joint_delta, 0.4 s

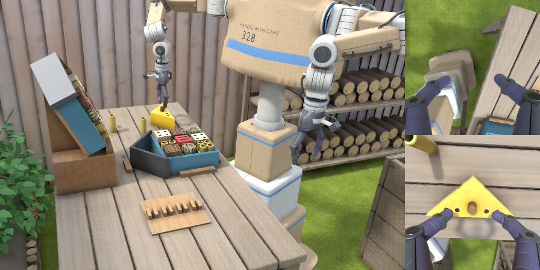R joints 88 83 -124 128 -60 -21 -116, 194 -431 103, 0 0 -100, -41 -91 0, 61, tips 0 -39 146, 0 38 146. L joints 105 54 -118 126 -72 -2 -29, 298 330 190, 0 -1 -100, 99 -15 0, 68, tips 0 42 146, 0 -42 146. Torso joints 611. Base. Camera 1210 781 715, -65 -62 -44, -70 71 4

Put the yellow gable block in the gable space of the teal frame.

R489498496493515493491498t500502500i500498500 L500500500501500499501501t500500500 B500500500
